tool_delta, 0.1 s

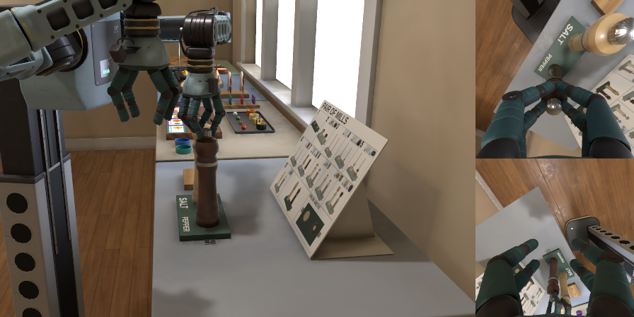R -160 200 873, 0 100 0, -95 0 32, 48, tips 18 -32 131, 19 32 131, -19 32 131, -19 -32 131. L -81 295 1126, 0 100 0, 71 0 71, 0, tips 19 8 128, 19 -6 127, -19 -18 131, -19 16 131. Base. Camera 542, 0 31 95, 100 -1 0

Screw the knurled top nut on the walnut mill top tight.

R500500500500500500499t500500500i500500500m500500500r500500500 L500502500500500515500t500485491i500523485m500536479r500465478 B500500500
